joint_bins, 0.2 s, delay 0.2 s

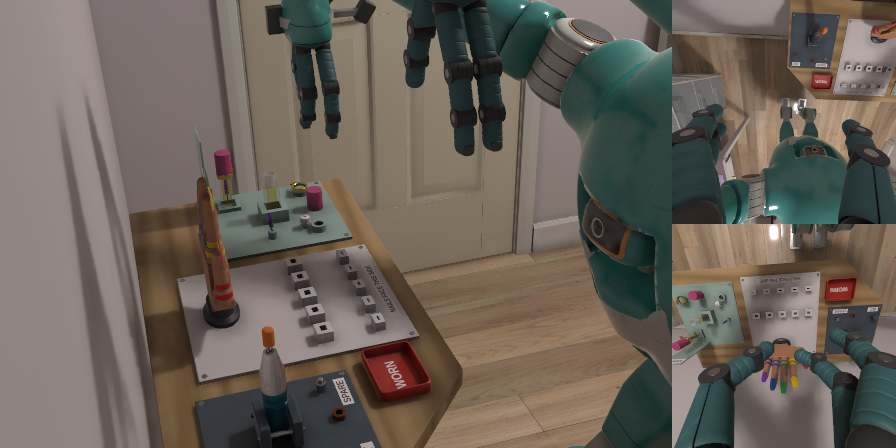R joints 135 76 -70 102 117 -109 -28, 458 -211 1075, 0 -1 -100, 0 100 -1, 41, tips 0 -20 145, 12 57 146, -12 19 147. L joints 163 64 -86 85 -48 114 -26, 417 139 1208, 0 0 -100, 0 -100 0, 126, tips 0 75 145, 12 -74 147, -12 -74 147. Torso joints 366. Base. Camera 668 794 1484, -20 -85 -49, -97 25 -5

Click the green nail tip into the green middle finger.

138 126 116 120 130 129 125 82 128 128 128 128 128 128 128 128 128 128 128 128 128 128 128 128 255 128 128 128 128 128 128 128 128 128 128 128 128 128
